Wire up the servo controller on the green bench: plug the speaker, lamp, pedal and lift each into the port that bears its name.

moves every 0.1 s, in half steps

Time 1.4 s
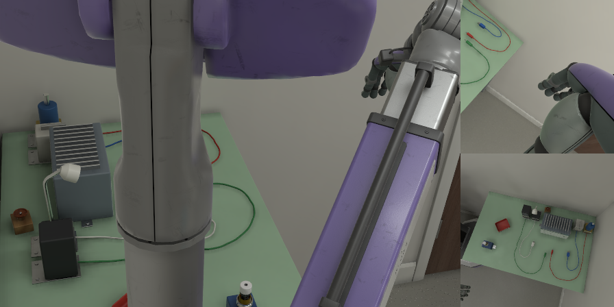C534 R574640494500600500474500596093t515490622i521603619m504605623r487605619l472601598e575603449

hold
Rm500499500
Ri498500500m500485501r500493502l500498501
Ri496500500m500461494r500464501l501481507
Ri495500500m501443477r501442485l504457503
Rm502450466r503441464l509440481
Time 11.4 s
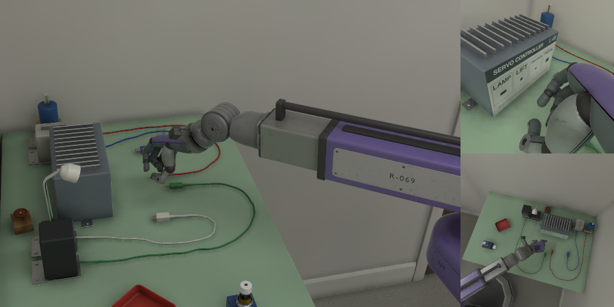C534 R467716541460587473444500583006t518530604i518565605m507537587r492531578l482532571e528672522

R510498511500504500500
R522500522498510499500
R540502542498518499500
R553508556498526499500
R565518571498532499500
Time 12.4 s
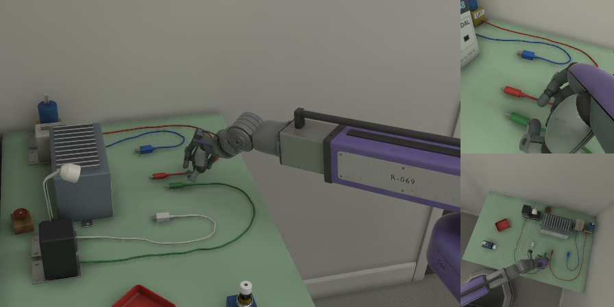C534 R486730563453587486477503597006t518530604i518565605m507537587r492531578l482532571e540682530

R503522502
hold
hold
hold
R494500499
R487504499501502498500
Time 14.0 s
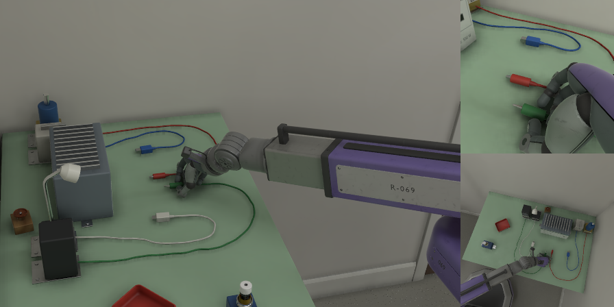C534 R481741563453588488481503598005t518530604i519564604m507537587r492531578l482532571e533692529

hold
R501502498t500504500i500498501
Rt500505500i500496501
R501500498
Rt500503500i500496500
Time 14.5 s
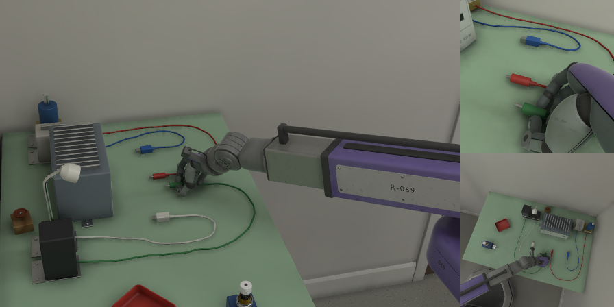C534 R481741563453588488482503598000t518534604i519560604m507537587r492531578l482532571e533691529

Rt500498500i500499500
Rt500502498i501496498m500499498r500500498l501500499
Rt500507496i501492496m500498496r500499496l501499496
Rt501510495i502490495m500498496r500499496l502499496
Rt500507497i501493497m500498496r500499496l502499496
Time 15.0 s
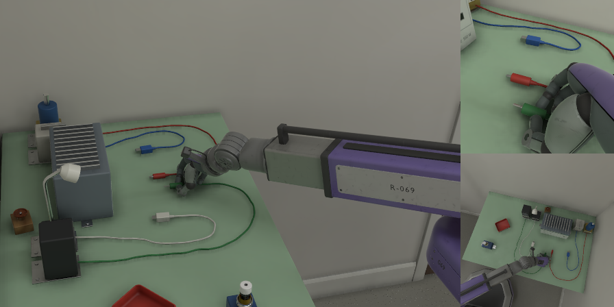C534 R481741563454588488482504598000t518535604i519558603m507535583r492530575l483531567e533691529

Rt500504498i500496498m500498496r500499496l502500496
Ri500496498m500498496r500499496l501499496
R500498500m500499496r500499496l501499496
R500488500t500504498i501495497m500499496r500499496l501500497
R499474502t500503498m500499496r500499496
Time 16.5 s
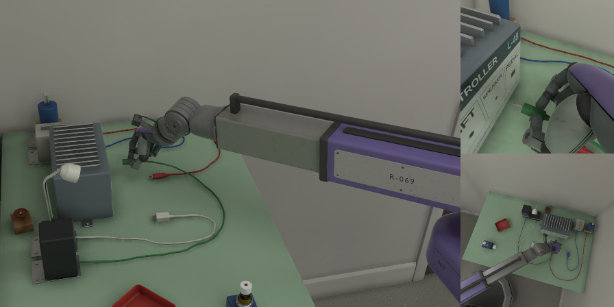C534 R451728567456588480473509596000t518536604i519559604m507533570r492528564l483531557e506680539

R486506496500500500500t500503498r500501499l501500501
hold
Rm500500501
hold
hold
R496496500501500494500
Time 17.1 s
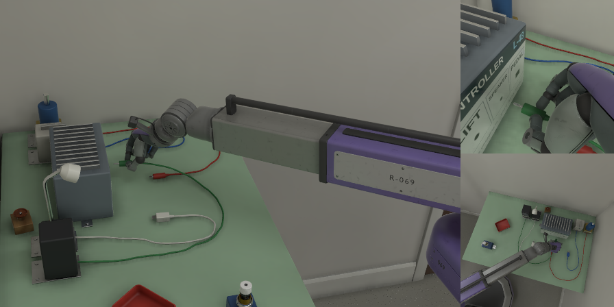C534 R451729567457588480473509596000t518536604i519559604m507532571r492529564l483531557e505681539

R489496498504500486500
R483496497505500484500
R482496494505500487500
R483496493
R487496495
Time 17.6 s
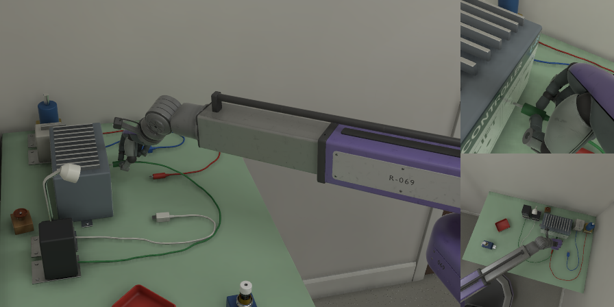C534 R447729566466592482474509596000t518536604i519559604m507532571r492529564l483531557e497679538

R490498497
R492498498
R493498496t501504497i501495498
Rt501505496i501494497m500500499
Rt501503497i501496498
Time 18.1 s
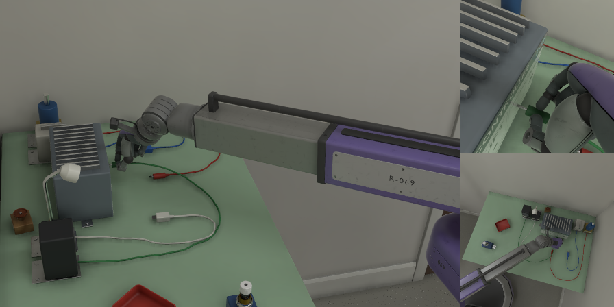C534 R445729566466592482474509596000t518536604i519558604m507532571r492529564l483531557e496679537

hold
Rt500504497i501495498
Rt500505496i501494497
Rt500506496i501493497
Rt500507495i501492496l501500500
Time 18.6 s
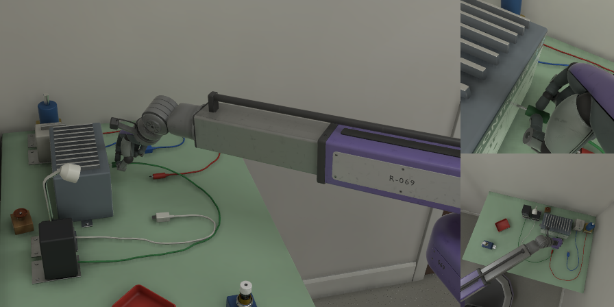C534 R445728566465592482474509596000t518536604i519559604m507532570r492529564l483531557e496679537

Rt501508495i502491495
Rt500505497i501494497m500500499r500500498
Rt500503497i500496498
Rt500504497i500495498
Rt501503497i501496498m500500501l500500501
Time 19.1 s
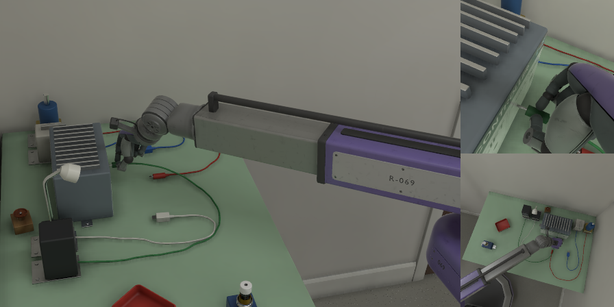C534 R445728566465592482474509596000t518536604i519559604m507532570r492529564l483531556e496679537

Rr499500499
hold
R507498500i501495497
R516498500t500505497i501494497
R533500496501500503500t500503498i501496498
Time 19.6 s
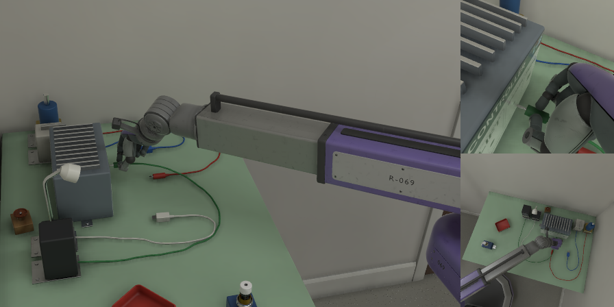C534 R447729566465592482474508596000t518536604i519558604m507532571r492529564l483531557e497678537

R548504486500500507500t500503497
R557512473502502513500i500496498l501500501
R559524463503504515500
R548536461502504513500m500500501
R533544471501502510500
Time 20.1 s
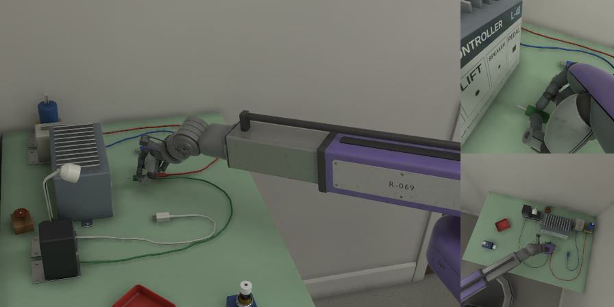C534 R459734559456588485475504597000t518536604i519559604m507532571r492529564l483531557e512685530

R519542483
R509530493501500503500t500502498i501496498
R504516498t500501499i500498499r500500499l500500501
R501508498t500499500i500501500r500500499l500500499
R503504499r499500500l501500500
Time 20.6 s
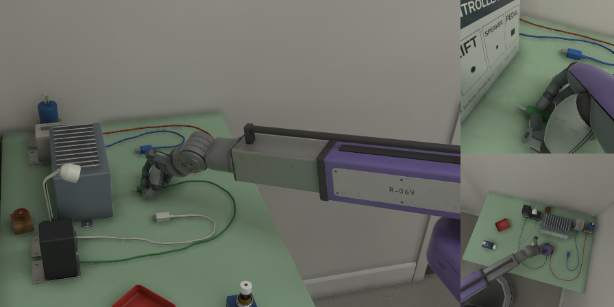C534 R461740558454588485475503597000t518536604i519559604m507532571r492529564l482531556e516691528

R504504500t500499500r499500500l501500500
R508504502t500498500i500501501r500500501
R509504501t500497500i499502501r501500500
R506504501t499494501i498507501m500500502r500500502l500500502
Rt499494502i499507501m500501503r500500503l500500506
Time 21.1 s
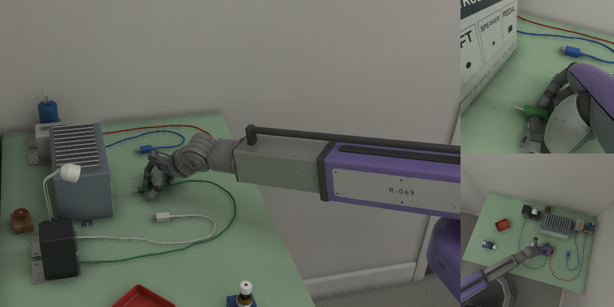C534 R462741558454588485475503597002t518531604i518563604m507532572r492529566l482531557e517692528

R502500501t499497500i499507501m499502511r499502509l500499508
Rt500500499m499502507l500501507
Ri499504502m500502506r500501506l500501504
Rm500502504r500501503l500501502
Rt500501500m500501503r500501503l500501502
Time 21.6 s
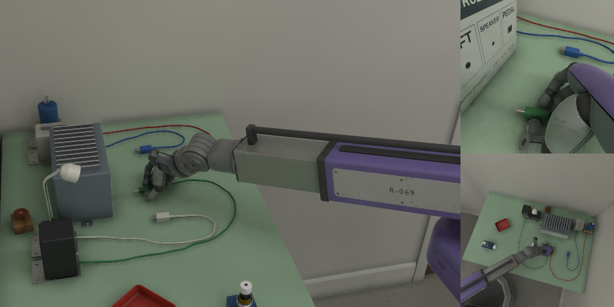C534 R462740558454588485475503597006t518529604i518566604m507535583r492531575l482531565e517692528

Rm500501503r500501503l500501505
Rm500501503l500501505
hold
Rm500501502
hold
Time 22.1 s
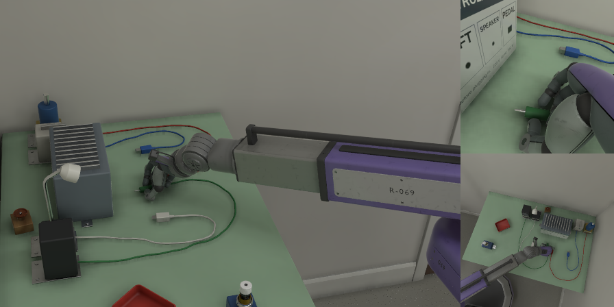C534 R462740558454588485475503597006t518530604i518566605m507536586r492531579l482532570e517692528

Ri499502502
hold
hold
R503502499498490499500t499504500i500497500
R506502501498478499500t500505500i501496500
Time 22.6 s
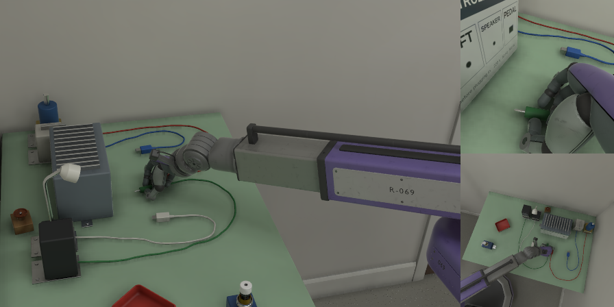C534 R462740558455588483471504596003t517532604i518565605m507537586r492531579l482532570e517692528

R506502501500478500500t500504500i501495500
R504502500499486502500i500495499
Ri500498500
R500500500t500500498i500497498m500499500r500500499
Rt500505496i501493496m500498496r500499496l501499497
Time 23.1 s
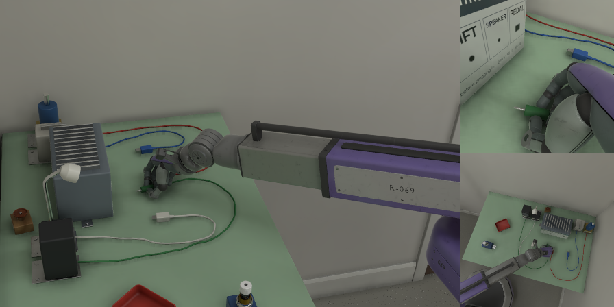C534 R463741558456587479463504593000t518534604i519560604m507536586r492531578l482532570e520692532

Rt501509496i502490495l501499496
Rt501506498i501494498m500498496r500499496l502499496
Rt500504498i500496498m500498496r500499496l502499496
Ri501496498m500498496r500499496l501499496
R501494498m500499496r500499496l501499496
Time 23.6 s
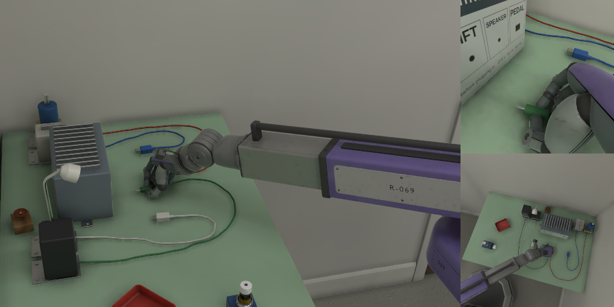C534 R463740558456587479463504593000t518535604i519559604m507533579r492530572l484530562e520692532

R501480498m500499496r500499496l501500497
R498460503500502500500t500504498m500499496r500499496
R489436515498508499500m500499496r500499496l500501498
R474426529497514498500
R452448542493518496500m500500497r500500496l500501499
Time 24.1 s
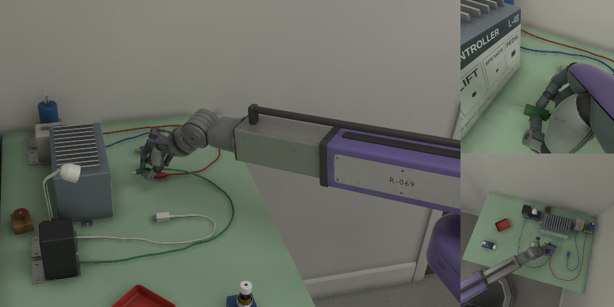C534 R458728563456588480471507595000t518535604i519559604m507532573r492528567l483531559e513680535

R441476545492518498500
R447498531496514500500t500505497i501494497m500501498r500500497l500500499
R465508512i500495498m500501498r500500497
R484506500500502500500
R497502498t500504497
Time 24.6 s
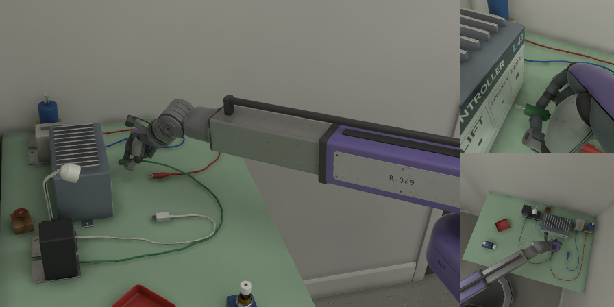C534 R450728567455587481477509597000t518535604i519559604m507533571r492529565l483531557e504681538

Ri501494497m500500501l501500501
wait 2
R498498499
R493498496
R487498495
R483498493500498500500
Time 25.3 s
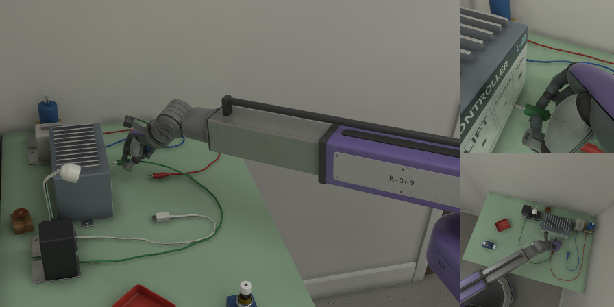C534 R448728567455587481477509597000t518535604i519559604m507533571r492529565l483531557e503681538

R483498493
R485498494
R489498496
R490496497
R493496496t501504498r499501498
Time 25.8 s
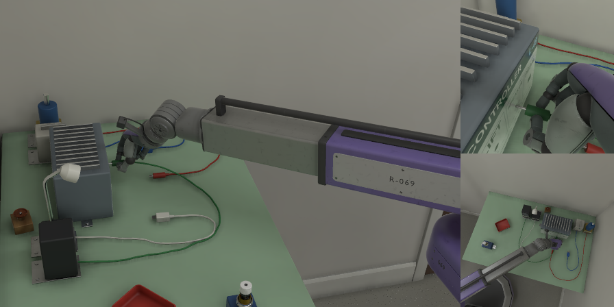C534 R445728566455587480476509597000t517536604i519559604m507533571r492529565l483531557e499681538

Rt501505497i501492496m500500499
Rt502506497i502492495
Rt502507496i502491494r500500498
Rt502508495i502490494m500500499l501500500
Rt502509495
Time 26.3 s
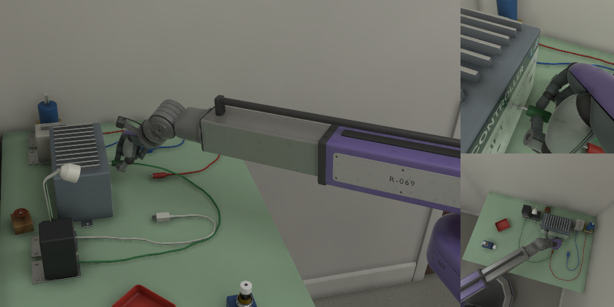C534 R445728566455587480476509597000t517536604i519558603m507533570r492529565l483531557e499681537

R498498499
R504498500
R509500501
R512502503i502492496
R511504504t501506496i501495498
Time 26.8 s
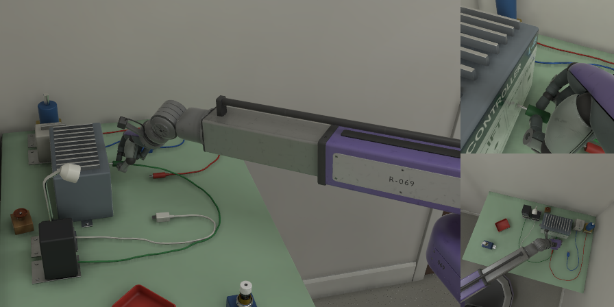C534 R446729566455587480476509597000t517536605i520558603m507533570r492529564l483531557e501681538

R510502503t501504497i500497499
Ri500496498m500500501l500500501
hold
hold
R508496498
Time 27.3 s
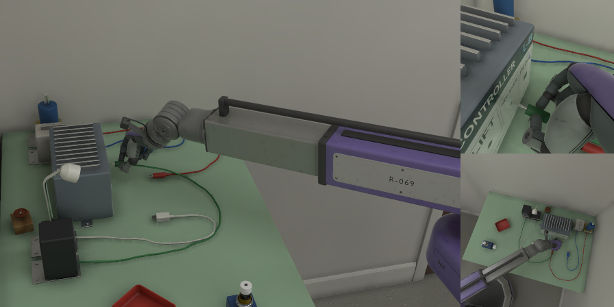C534 R447729566455587480476509597000t518536605i519559604m507533571r492529564l483531557e501681538

R518498497
R534500490502500501500
R544506480503500502500
R551514468506502501500
R548524461508502502500
